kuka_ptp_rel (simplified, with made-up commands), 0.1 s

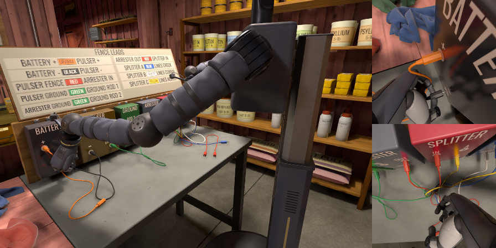R joints 80 70 -94 117 -79 63 -72, 407 -189 194, -27 83 -48, 29 -41 -87, 16, tips 17 25 106, 17 69 108, 7 43 74, -10 41 66, -22 39 59. L joints 49 25 -35 51 -144 66 -87, 717 290 59, 26 -58 -77, -32 -80 50, 2, tips 16 -34 106, 18 -57 109, 7 -45 62, -10 -43 55, -22 -42 51. Torso joints 783. Base. Camera 15 823 471, 34 -89 -31, -94 -35 -2

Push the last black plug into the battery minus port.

R: GRIP(17.1)
L: PTP_REL {A1 0.19, A2 -0.11, A3 -0.03, A4 -0.25, A5 0.00, A6 -0.02, A7 -0.06}
L: GRIP(0.0)
L: SET_thumb({thumb_x 1.0, thumb_y -3.1, thumb_z -3.0})
L: SET_index({index_x 1.1, index_y 3.1, index_z -3.1})
